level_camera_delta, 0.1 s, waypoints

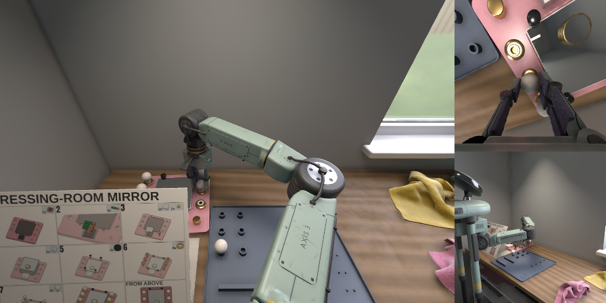R -99 483 499, 0 100 0, -91 0 41, 34. Base. Camera 549, 0 56 83, 100 0 0

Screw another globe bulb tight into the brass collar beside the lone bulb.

R500500500500553500494 B501499501
